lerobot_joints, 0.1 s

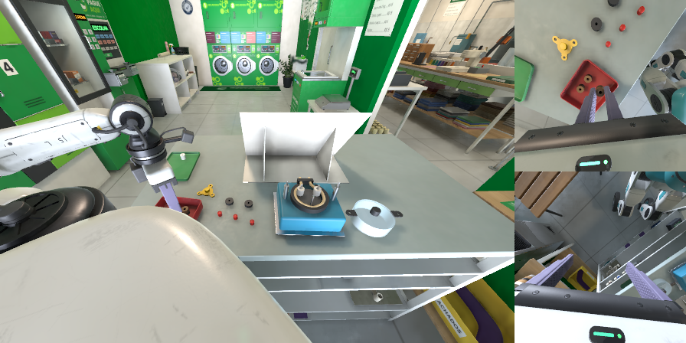R joints -27 125 50 99 -56 101 -145, 396 -333 1139, 0 0 -100, 0 100 0, 128. L joints 92 129 -81 141 -82 98 8, 164 448 946, 0 0 -100, -8 -100 0, 20. Torso joints 341. Base. Head 48 39. Camera 127 63 1321, 52 58 -63, 74 -67 0
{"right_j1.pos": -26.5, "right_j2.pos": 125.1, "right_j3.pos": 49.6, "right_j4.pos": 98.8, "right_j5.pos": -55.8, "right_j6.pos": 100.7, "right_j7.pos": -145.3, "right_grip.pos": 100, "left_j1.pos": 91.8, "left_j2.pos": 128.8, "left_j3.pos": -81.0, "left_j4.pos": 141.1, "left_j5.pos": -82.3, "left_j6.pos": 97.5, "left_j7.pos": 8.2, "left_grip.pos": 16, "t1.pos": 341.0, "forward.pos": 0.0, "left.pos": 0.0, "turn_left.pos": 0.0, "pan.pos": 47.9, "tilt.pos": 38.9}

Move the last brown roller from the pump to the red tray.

{"right_j1.pos": -26.5, "right_j2.pos": 125.1, "right_j3.pos": 49.6, "right_j4.pos": 98.8, "right_j5.pos": -55.9, "right_j6.pos": 100.6, "right_j7.pos": -145.3, "right_grip.pos": 100, "left_j1.pos": 91.3, "left_j2.pos": 131.7, "left_j3.pos": -84.3, "left_j4.pos": 141.1, "left_j5.pos": -85.1, "left_j6.pos": 94.9, "left_j7.pos": 5.5, "left_grip.pos": 8, "t1.pos": 341.2, "forward.pos": 0.0, "left.pos": 0.0, "turn_left.pos": 0.0, "pan.pos": 47.9, "tilt.pos": 38.9}
